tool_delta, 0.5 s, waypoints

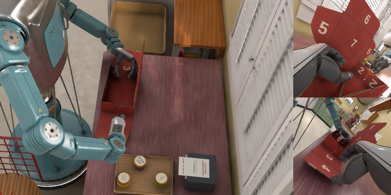R -27 1397 846, 6 93 36, 14 -37 92, 52, tips 12 12 124, 21 79 125, 4 79 125. L -13 1386 1119, -14 26 -96, -97 16 18, 32, tips 22 -24 124, 21 -72 125, 5 -72 126. Base. Camera 2224, 5 81 59, 100 -6 0

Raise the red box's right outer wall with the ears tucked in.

R500543485499500500489t503510499i500499500m500500500 L496503501500501500502t494501500i500500500m500500500 B500500500
